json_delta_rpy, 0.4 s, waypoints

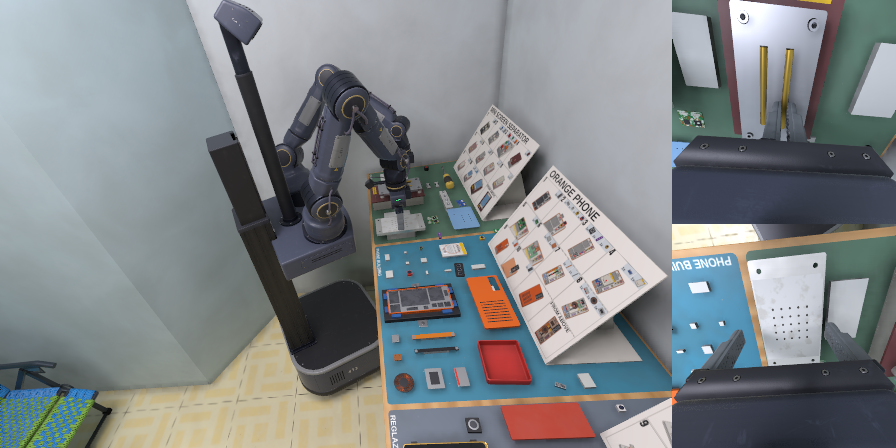R 311 -228 76, 0 0 -100, 42 91 0, 106. L 453 -30 84, 0 0 -100, 41 91 0, 7. Base. Camera -142 -1081 766, 21 79 -57, 91 -37 -19

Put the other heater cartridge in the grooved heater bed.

{"right": {"position": {"x": 0.2, "y": -0.2, "z": -0.1}}, "left": {"position": {"x": 0.3, "y": 0.4, "z": -3.7}, "grip": 0.20}}
